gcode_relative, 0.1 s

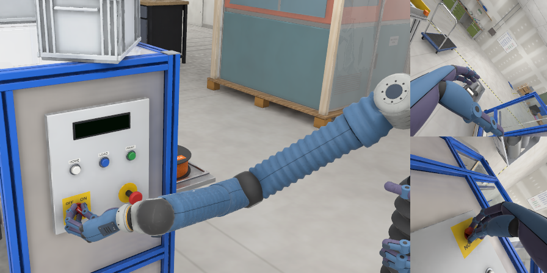R 839 -624 782, 0 -100 -1, 89 0 -45, 9, tips 12 29 145, 26 52 141, 7 56 142, -10 49 138. L 664 77 1048, 53 -85 -5, -82 -52 25, 116, tips 15 27 139, 23 -111 142, 6 -111 142, -11 -111 137. Camera 1295 371 1401, -61 -71 -36, -77 64 5

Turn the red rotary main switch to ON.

T1 G91 G1 X0.4 Y0.3 Z-0.4 A0.1 B-11.3 C-0.1 S0.0
T1 M100 (thumb) 1.1 -0.8 0.5
